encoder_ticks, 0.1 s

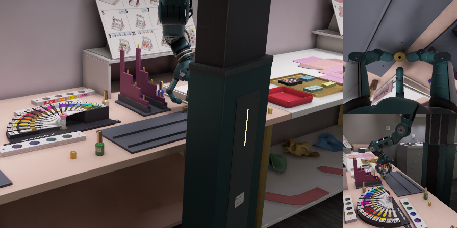R joints 53 13 58 -29 -99 -46, 216 -268 34, 0 0 -100, 100 -8 0, 35, tips 0 -26 137, 22 13 137, -23 13 137. Torso joints 835. Base. Camera -741 1040 564, 58 -74 -33, -78 -63 4
2651,2191,2710,1717,922,1529,35,0,-26,137,22,13,137,-23,13,137,835,0,0,2048

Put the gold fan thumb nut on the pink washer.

2654,2207,2655,1724,956,1549,36,0,-26,137,23,13,137,-23,13,137,835,0,0,2048
